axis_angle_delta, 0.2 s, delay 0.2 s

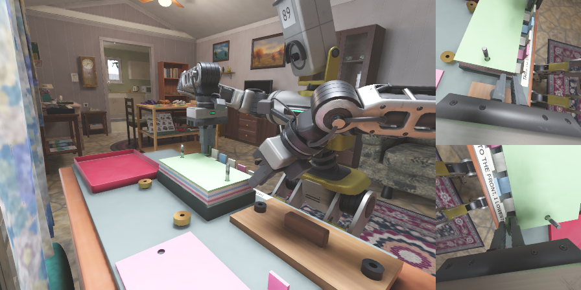R 386 -111 87, -1 0 -100, 100 1 -1, 12. L 413 116 75, 1 -64 -77, -100 -1 0, 12. Base. Camera 741 407 255, -59 -77 -24, -80 60 2

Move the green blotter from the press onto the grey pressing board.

right position: 0.1 0.0 0.0; rotation: 0.02 -1.00 0.00 0.5; gripper: 0.0
left position: 0.1 0.0 0.0; rotation: 0.87 -0.30 0.39 0.2
base: 0.0 0.0 0.0
